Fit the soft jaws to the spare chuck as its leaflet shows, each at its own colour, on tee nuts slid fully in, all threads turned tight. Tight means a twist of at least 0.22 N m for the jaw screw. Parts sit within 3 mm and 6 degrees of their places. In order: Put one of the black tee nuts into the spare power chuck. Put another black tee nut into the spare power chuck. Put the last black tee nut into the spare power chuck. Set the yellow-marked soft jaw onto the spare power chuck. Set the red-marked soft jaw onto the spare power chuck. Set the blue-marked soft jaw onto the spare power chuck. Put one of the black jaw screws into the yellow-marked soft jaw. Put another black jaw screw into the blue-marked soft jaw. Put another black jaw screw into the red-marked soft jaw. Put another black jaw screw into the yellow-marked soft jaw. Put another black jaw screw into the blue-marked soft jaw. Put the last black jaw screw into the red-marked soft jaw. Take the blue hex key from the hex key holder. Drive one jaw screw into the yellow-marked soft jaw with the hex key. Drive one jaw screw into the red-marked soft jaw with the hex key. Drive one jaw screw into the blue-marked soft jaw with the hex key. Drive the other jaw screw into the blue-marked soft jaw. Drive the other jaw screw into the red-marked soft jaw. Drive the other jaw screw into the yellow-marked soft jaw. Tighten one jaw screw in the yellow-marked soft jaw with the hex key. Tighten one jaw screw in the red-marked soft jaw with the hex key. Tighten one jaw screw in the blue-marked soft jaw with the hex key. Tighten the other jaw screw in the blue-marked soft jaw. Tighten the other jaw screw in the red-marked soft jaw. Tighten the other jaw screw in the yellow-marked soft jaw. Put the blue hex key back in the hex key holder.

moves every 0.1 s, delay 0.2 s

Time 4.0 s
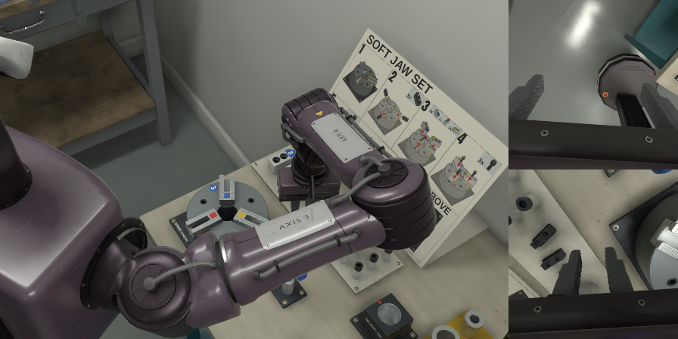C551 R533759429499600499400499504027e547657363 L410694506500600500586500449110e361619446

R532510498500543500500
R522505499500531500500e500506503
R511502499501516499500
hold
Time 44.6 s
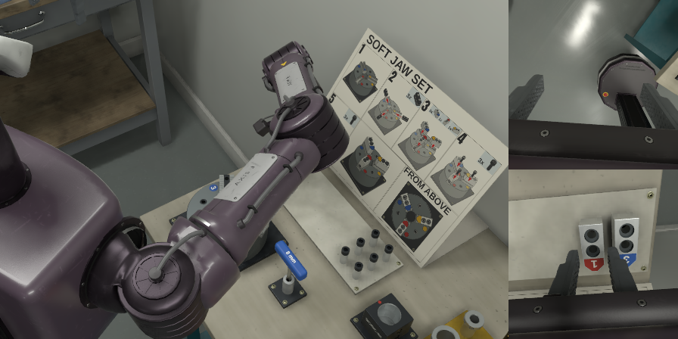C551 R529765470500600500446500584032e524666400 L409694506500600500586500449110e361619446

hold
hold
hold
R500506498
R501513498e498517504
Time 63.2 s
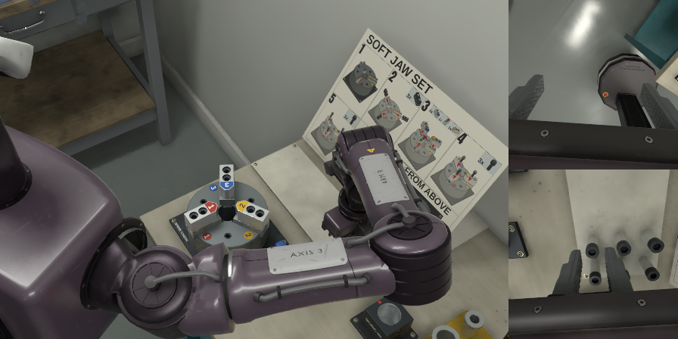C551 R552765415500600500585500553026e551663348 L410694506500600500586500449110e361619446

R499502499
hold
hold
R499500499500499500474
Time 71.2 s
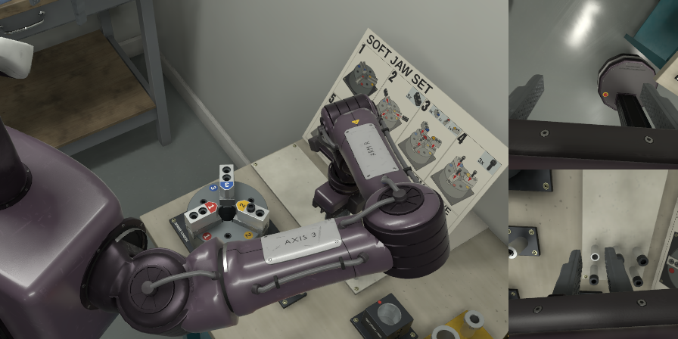C551 R550755422499600500579501561026e549656353 L410694506500600500586500449110e361619446

R511508498501503499500e500505505
hold
hold
hold
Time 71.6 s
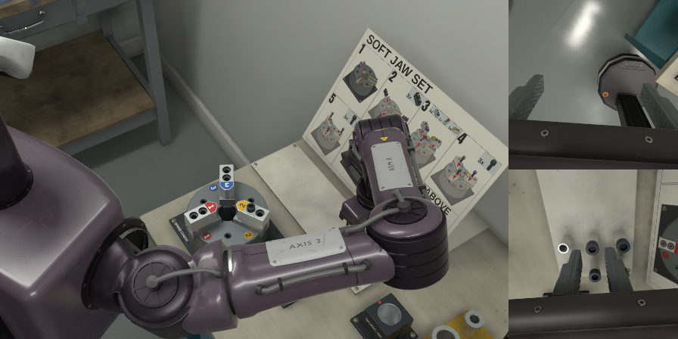C551 R560763420500600500585500553026e551662352 L410694506500600500586500449110e361619446

hold
hold
R499499500
R498499500
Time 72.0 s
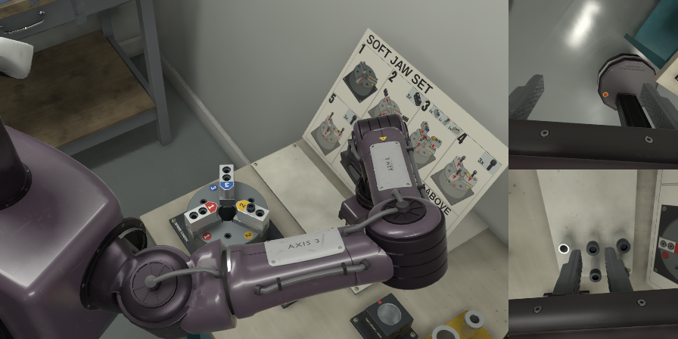C551 R560762420500600500585500553026e551662352 L410694506500600500586500449110e361619446

hold
hold
hold
R499505499
R499510499
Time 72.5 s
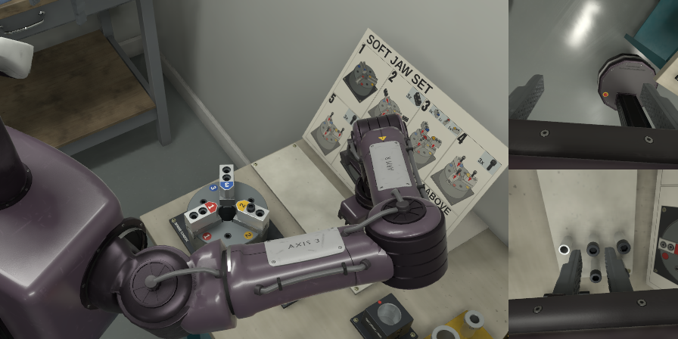C551 R560762420500600500585500553026e551662353 L410694506500600500586500449110e361619446

R499510499
R499507499
R499505499e501510502
R499503499
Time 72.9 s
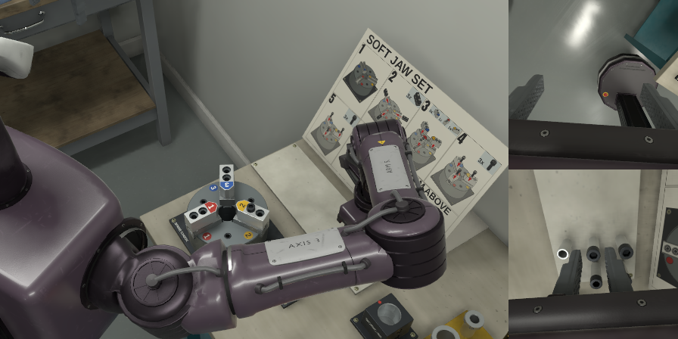C551 R560766420500600500585500553026e551664353 L410694506500600500586500449110e361619446

hold
hold
R500499499500501500474
hold
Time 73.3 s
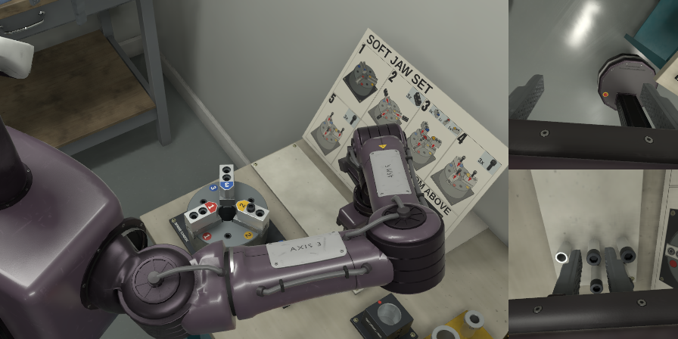C551 R559768420500600500585500553026e551666353 L410694506500600500586500449110e361619446

R499499500500500500500
hold
R499499499
hold
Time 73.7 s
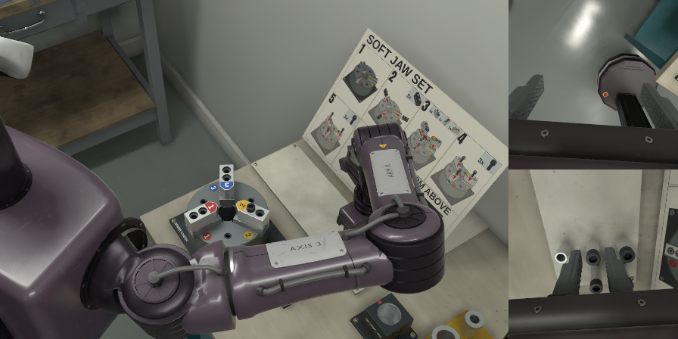C551 R560768421500600500585500553024e551666353 L410694506500600500586500449110e361619446

hold
hold
R499489499
R499476499
R499463499
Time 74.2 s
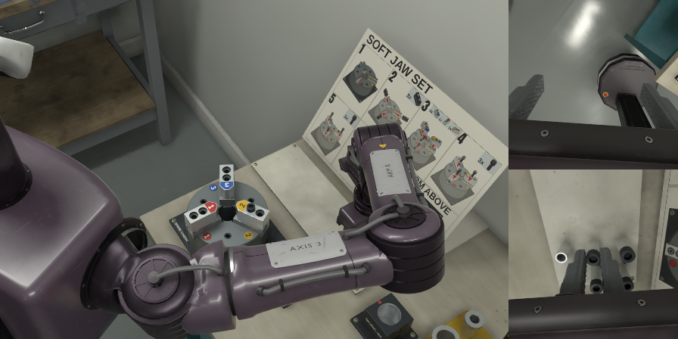C551 R560767420500600500585500553016e551666353 L410694506500600500586500449110e361619446

R496454500
R485450504500503500500
R471453510500506500500e493474509
R455465517499510500500e489469521
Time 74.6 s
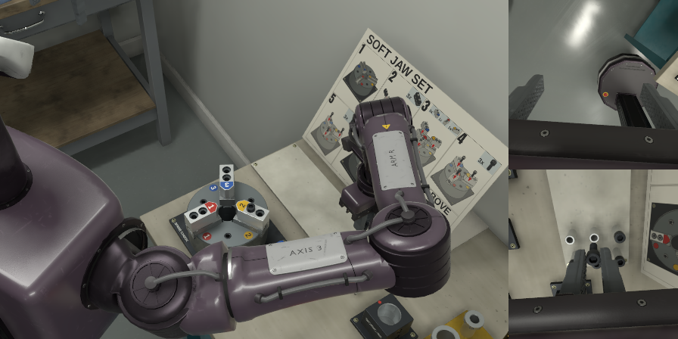C551 R558750421500600501585500552016e551662350 L410694506500600500586500449110e361619446

R442478522499513500500e488476529
R435490524500514500500e486482534
R435497524500514500500e484486538
R435500523500514501500e482492541
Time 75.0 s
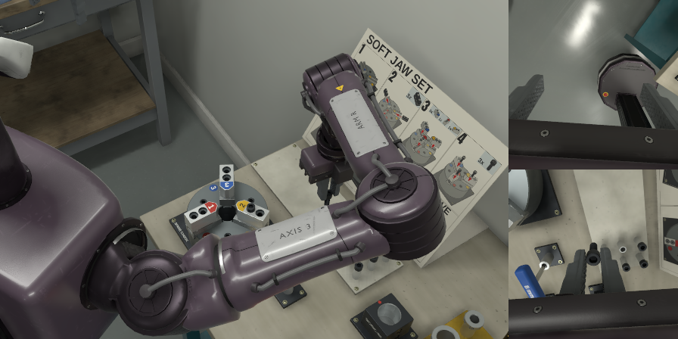C551 R537737429501600500593499537016e547651356 L409694506500600500586500449110e361619446

R435501523501515501500e478492542
R438500522501514501500e474492541
R443500519500513501500e474497539
R458500514500510501500e480502529
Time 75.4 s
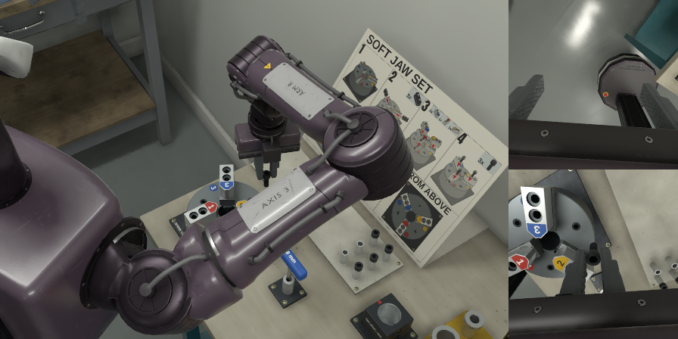C551 R508737440501600500599499516016e539645373 L409694506500600500586500449110e361619446

R475500509501506500500
R490500503
hold
R501499498500500501500
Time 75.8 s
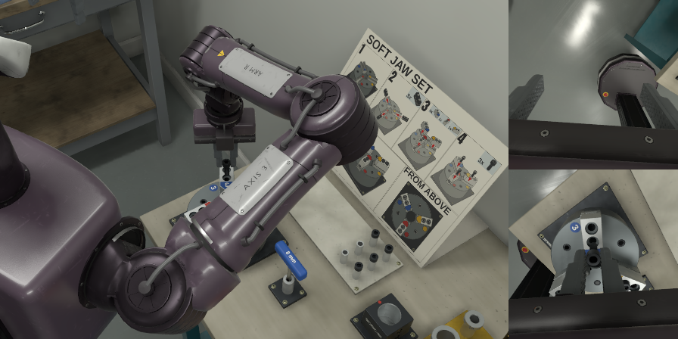C551 R492737446501600500600499504016e530644386 L409694506500600500586500449110e361620446

hold
hold
hold
hold
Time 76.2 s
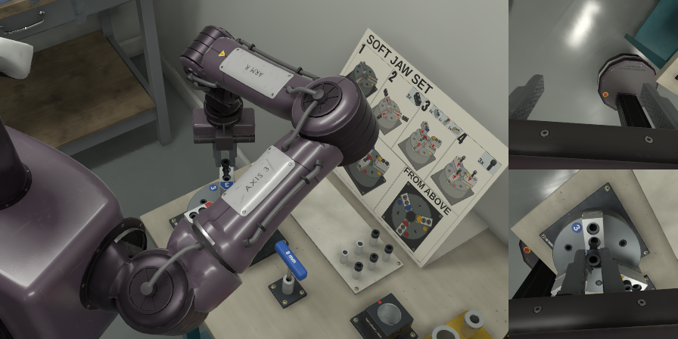C551 R492737446500600500600500503016e530645386 L409694506500600500586500448110e361619446

R502499497
hold
hold
hold
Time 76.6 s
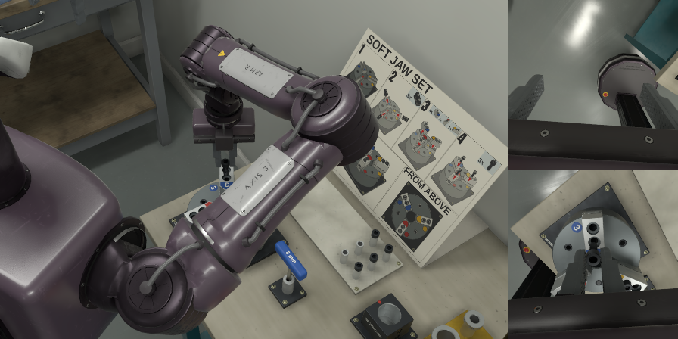C551 R492737446500600500600500503016e530645386 L409694506500600500586500449110e361620446

hold
R500505499
R500510499
R501512498
R501512498
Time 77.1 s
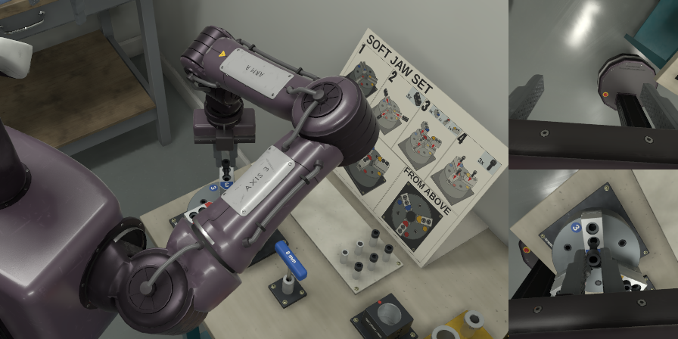C551 R492738446500600500600500503016e530645386 L409694506500600500586500449110e361620446

R500512498
R500511499
R500510499
R500507499
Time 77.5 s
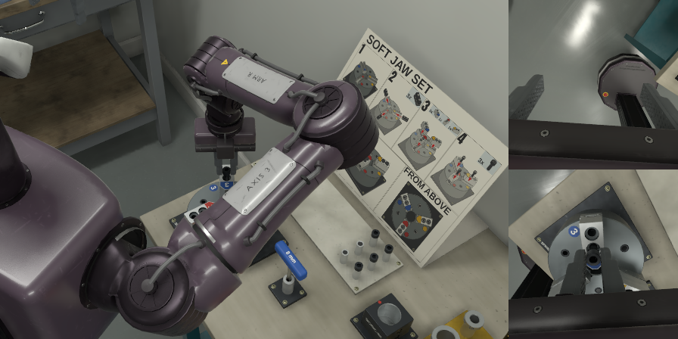C551 R492744446500600500600500504016e531648387 L409694506500600500586500449110e361620446

R501504499
R501502498
hold
hold
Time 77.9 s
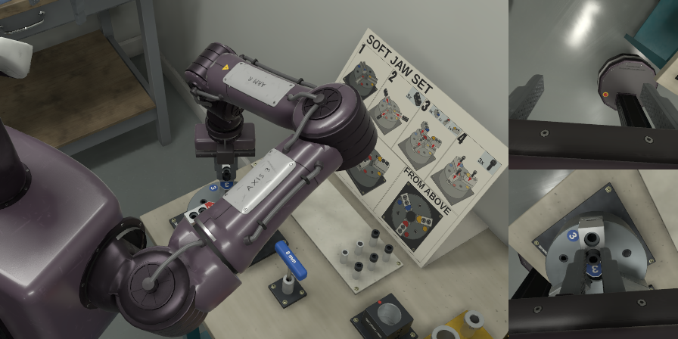C551 R492747446500600500600500504016e531650388 L409694506500600500586500449110e361620446

R500501498500500499510
hold
R500501498500500500500
hold
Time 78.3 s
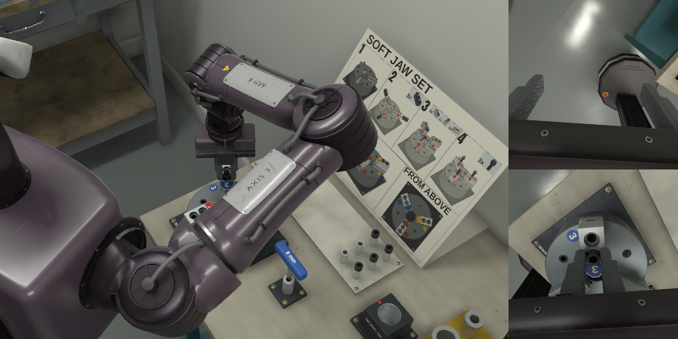C551 R492747446500600500600500503016e531650388 L409694506500600500586500449110e361620446

hold
hold
hold
hold
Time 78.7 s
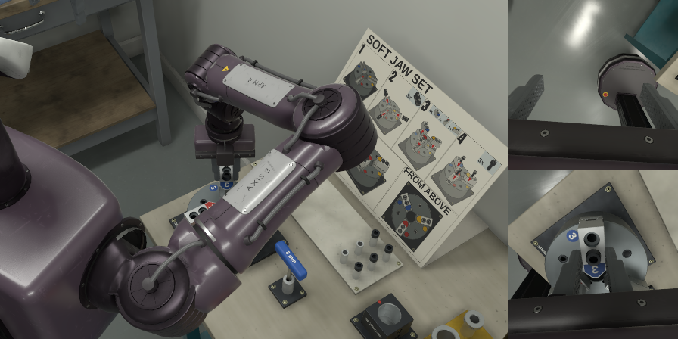C551 R492748446500600500600500503026e531650388 L409694506500600500586500449110e361620446

R500489499
R501480498e497488497
R503481497500499500500
R506486494500496500500
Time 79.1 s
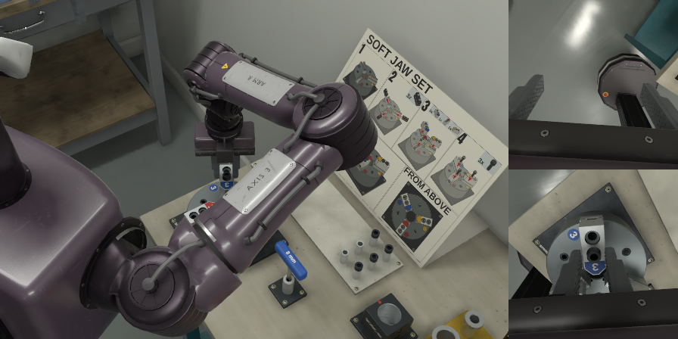C551 R492745446500600500600500504026e531650388 L409694506500600500586500449110e361620446

R519493487500489500500
R534498479500480500500
R547500470500472500500
R556502464500467500500e521495456
